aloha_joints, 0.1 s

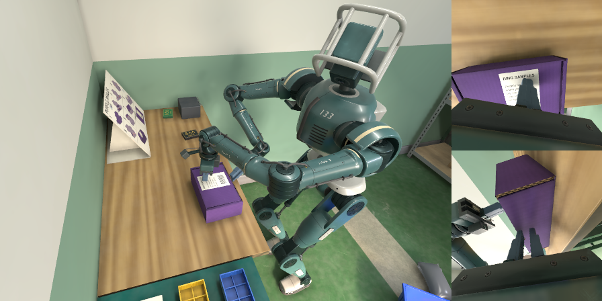R joints 69 37 -130 125 -51 -72 -149, 394 -37 58, 82 55 -11, -13 -1 -99, 13. L joints 86 8 -93 73 86 -81 50, 514 -27 89, 6 -7 -100, -28 -96 5, 0. Torso joints 362. Base. Camera 686 692 832, -25 -73 -63, -96 28 6
[1.510, 0.135, -1.615, 1.277, 1.501, -1.419, 0.866, 0.00, 1.209, 0.646, -2.271, 2.178, -0.897, -1.260, -2.599, 0.12, 0.362, 0.000, 0.000, 0.000]

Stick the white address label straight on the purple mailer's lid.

[1.513, 0.152, -1.612, 1.335, 1.497, -1.425, 0.907, 0.00, 1.202, 0.646, -2.252, 2.170, -0.890, -1.247, -2.605, 0.12, 0.362, 0.000, 0.000, 0.000]
